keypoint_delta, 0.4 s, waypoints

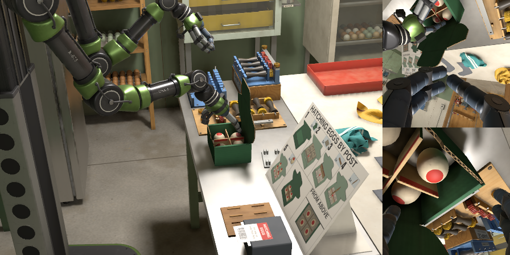R 73 959 1761, 16 86 49, -83 -15 54, 125, tips 0 -72 145, 12 70 147, -12 70 147. L 40 716 1898, 52 64 -56, 54 26 80, 0, tips 0 9 144, 12 -8 146, -12 -8 146. Base. Camera 1051, -2 48 87, 100 4 0

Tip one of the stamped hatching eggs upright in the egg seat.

R499500500505500497498500503t500501500i500501500m500501500 L495535518507465469516441468t500502501i500498501m500498501 B500500500
